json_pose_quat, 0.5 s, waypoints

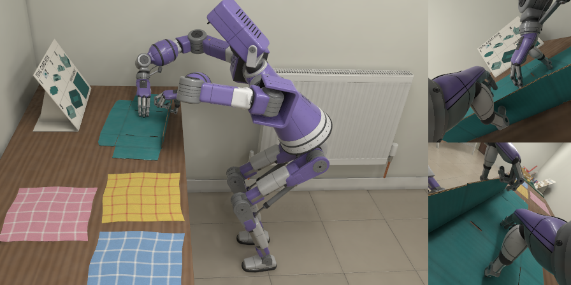R 583 -179 15, 3 3 -100, -4 100 3, 96, tips 16 -12 122, 21 106 124, 4 106 125, -13 107 122. L 501 -66 67, 41 0 -91, -91 0 -41, 28, tips 16 -17 107, 16 -76 107, 6 -44 74, -10 -40 66. Base. Camera 498 1731 1051, -11 -84 -54, -99 9 6
{"right": {"position": [0.583, -0.179, 0.015], "rotation": [0.016, -0.022, 1.000, 0.016], "gripper": 0.096, "thumb": [0.016, -0.012, 0.122], "index": [0.021, 0.106, 0.124], "middle": [0.004, 0.106, 0.125], "ring": [-0.013, 0.107, 0.122]}, "left": {"position": [0.501, -0.066, 0.067], "rotation": [0.148, -0.691, 0.692, -0.147], "gripper": 0.028, "thumb": [0.016, -0.017, 0.107], "index": [0.016, -0.076, 0.107], "middle": [0.006, -0.044, 0.074], "ring": [-0.010, -0.040, 0.066]}, "base": [0.000, 0.000, 0.000]}

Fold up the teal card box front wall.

{"right": {"position": [0.580, -0.180, 0.003], "rotation": [0.009, -0.024, 1.000, 0.015], "gripper": 0.089, "thumb": [0.018, -0.008, 0.123], "middle": [0.005, 0.102, 0.127]}, "left": {"position": [0.519, -0.067, 0.071], "rotation": [0.152, -0.690, 0.692, -0.148], "gripper": 0.026, "thumb": [0.016, -0.017, 0.106], "middle": [0.006, -0.044, 0.073], "ring": [-0.010, -0.040, 0.065]}}
